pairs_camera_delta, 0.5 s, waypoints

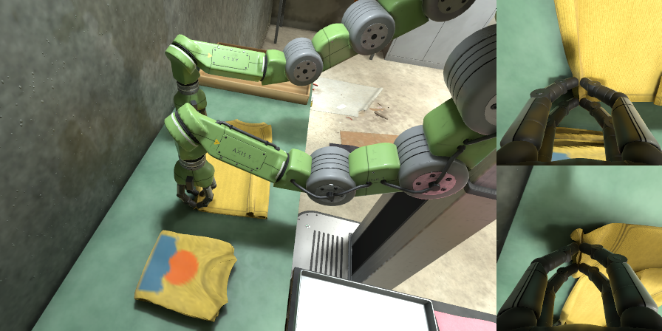R -177 -118 893, -6 65 76, 91 -28 31, 0, tips 19 -7 148, 18 8 148, -18 6 148, -18 -10 148. L -136 87 743, -7 65 76, 99 12 -2, 1, tips 18 8 148, 18 -9 148, -18 -7 148, -18 8 147. Base. Camera 1455, 7 -65 -76

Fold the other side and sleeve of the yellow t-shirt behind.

R: position x=+0 y=-1 z=-2 rotation rx=+0.1 ry=+0.1 rz=+0.0 thumb thumb_x=+0 thumb_y=+13 thumb_z=-6 index index_x=+0 index_y=-18 index_z=-9 middle middle_x=+0 middle_y=-20 middle_z=-10 ring ring_x=+0 ring_y=+17 ring_z=-8 | L: position x=+0 y=+0 z=-1 rotation rx=+0.0 ry=-0.4 rz=-0.3 grip=-1 thumb thumb_x=+0 thumb_y=-14 thumb_z=-6 index index_x=+0 index_y=+20 index_z=-9 middle middle_x=+0 middle_y=+19 middle_z=-9 ring ring_x=+0 ring_y=-18 ring_z=-8 | base forward=+0 left=+0 turn_left=+0.0
